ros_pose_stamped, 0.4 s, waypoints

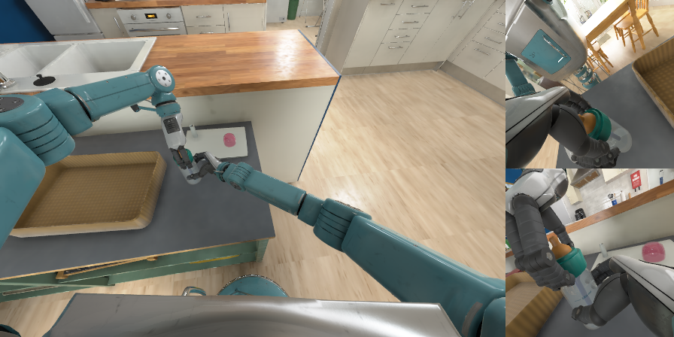R 522 233 61, -13 88 -45, 99 13 -2, 50, tips 16 13 124, 22 77 126, 4 78 125. L 519 237 133, 1 1 -100, 90 45 1, 59, tips 16 -8 125, 22 -83 125, 4 -83 125. Base. Camera 170 2 561, 58 1 -81, 2 -100 0
right_pose: {position: {x: 0.5217, y: 0.2330, z: 0.0607}, orientation: {x: -0.565, y: -0.638, z: -0.339, w: 0.398}}
right_gripper: {position: 0.0500}
right_thumb: {thumb_x: 0.0159, thumb_y: 0.0127, thumb_z: 0.1241}
right_index: {index_x: 0.0222, index_y: 0.0774, index_z: 0.1256}
right_middle: {middle_x: 0.0040, middle_y: 0.0781, middle_z: 0.1247}
left_pose: {position: {x: 0.5186, y: 0.2371, z: 0.1326}, orientation: {x: 0.526, y: 0.850, z: 0.006, w: 0.001}}
left_gripper: {position: 0.0595}
left_thumb: {thumb_x: 0.0164, thumb_y: -0.0083, thumb_z: 0.1247}
left_index: {index_x: 0.0220, index_y: -0.0828, index_z: 0.1254}
left_middle: {middle_x: 0.0040, middle_y: -0.0828, middle_z: 0.1248}
base: {forward: 0.0000, left: 0.0000, turn_left: 0.000}

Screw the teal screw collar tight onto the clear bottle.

right_pose: {position: {x: 0.5218, y: 0.2327, z: 0.0594}, orientation: {x: -0.565, y: -0.638, z: -0.339, w: 0.399}}
right_gripper: {position: 0.0357}
right_thumb: {thumb_x: 0.0191, thumb_y: 0.0593, thumb_z: 0.1075}
right_index: {index_x: 0.0197, index_y: 0.0470, index_z: 0.1174}
right_middle: {middle_x: 0.0040, middle_y: 0.0615, middle_z: 0.1199}
left_pose: {position: {x: 0.5206, y: 0.2364, z: 0.1327}, orientation: {x: 0.134, y: 0.991, z: 0.005, w: 0.004}}
left_gripper: {position: 0.0668}
left_thumb: {thumb_x: 0.0154, thumb_y: -0.0053, thumb_z: 0.1247}
left_index: {index_x: 0.0220, index_y: -0.0880, index_z: 0.1253}
left_middle: {middle_x: 0.0040, middle_y: -0.0871, middle_z: 0.1248}
base: {forward: -0.0001, left: -0.0003, turn_left: 0.000}
